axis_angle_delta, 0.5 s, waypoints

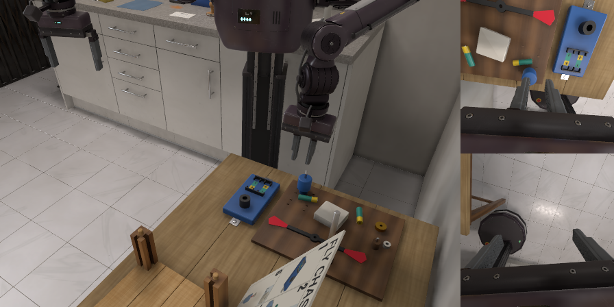R 414 -429 1125, 0 0 -100, 0 -100 0, 110. L 463 148 946, -1 -5 -100, -25 -97 5, 24. Base. Camera 1183 109 1480, -79 -15 -60, -18 98 -1

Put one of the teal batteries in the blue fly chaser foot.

right position: 0.0 0.0 0.0; rotation: -0.83 -0.55 0.00 0.1
left position: 0.5 2.8 0.5; rotation: -0.12 -0.09 -0.99 44.7
base: 0.0 0.0 0.0
